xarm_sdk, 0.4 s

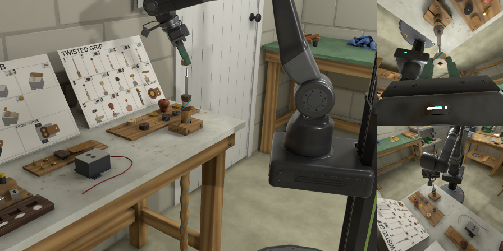R 485 -104 257, -39 -16 -91, 39 -92 0, 30. Base. Camera 169 1306 600, 20 -91 -37, -98 -22 2
arm.set_servo_cartesian([484.6, -104.1, 257.4, -179.9, 24.9, 22.8])
arm.set_gripper_position(232)
base.move(0.0, 0.0, 0.0)

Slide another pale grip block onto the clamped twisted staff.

arm.set_servo_cartesian([485.0, -103.8, 247.7, -180.0, 25.0, 22.7])
arm.set_gripper_position(156)
base.move(0.0, -0.1, 0.0)
